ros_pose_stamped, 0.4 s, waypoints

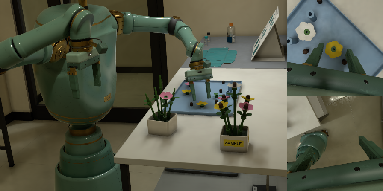R 361 -441 1083, 0 0 -100, 0 -100 0, 110. L 525 171 851, 21 -29 -94, -81 -58 0, 55. Base. Camera 1047 -1427 1457, -42 84 -33, 90 42 -8
right_pose: {position: {x: 0.3614, y: -0.4406, z: 1.0832}, orientation: {x: 1.000, y: 0.001, z: 0.000, w: 0.000}}
right_gripper: {position: 0.1100}
left_pose: {position: {x: 0.5252, y: 0.1711, z: 0.8515}, orientation: {x: 0.875, y: -0.449, z: 0.160, w: 0.083}}
left_gripper: {position: 0.0547}
base: {forward: 0.0000, left: 0.0000, turn_left: 0.000}

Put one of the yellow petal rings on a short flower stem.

right_pose: {position: {x: 0.3613, y: -0.4407, z: 1.0832}, orientation: {x: 1.000, y: 0.001, z: 0.000, w: 0.001}}
left_pose: {position: {x: 0.5253, y: 0.1724, z: 0.8252}, orientation: {x: 0.877, y: -0.447, z: 0.158, w: 0.080}}
base: {forward: 0.0000, left: -0.0001, turn_left: 0.000}
